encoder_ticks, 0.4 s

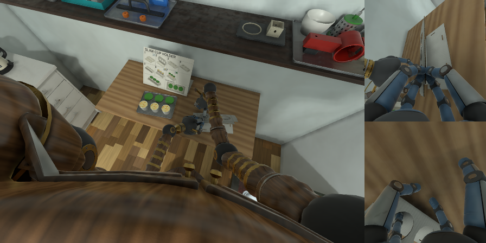R joints -29 23 12 66 -6 -82 99, 701 -9 880, 12 2 -99, 16 -99 0, 40, tips 0 -30 179, 116 0 177, 0 29 179, -115 0 177. L joints 12 -22 -18 105 46 -45 13, 537 -13 954, 61 -62 -50, -76 -62 -16, 2, tips 0 11 178, 12 1 178, 2 -10 178, -13 -1 175. Torso joints 629. Camera 95 16 1851, 42 10 -90, 24 -97 0
1721,2315,2184,2796,1984,1118,3169,40,0,-30,179,116,0,177,0,29,179,-115,0,177,2188,1801,1845,3244,2575,1538,2197,2,0,11,178,12,1,178,2,-10,178,-13,-1,175,629

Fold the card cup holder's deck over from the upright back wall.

1707,2259,2179,2882,1984,1155,3183,39,0,-29,179,117,0,177,0,29,178,-117,0,176,2166,1773,1858,3247,2600,1572,2161,0,3,-2,171,-9,0,165,1,16,159,-11,-5,174,629
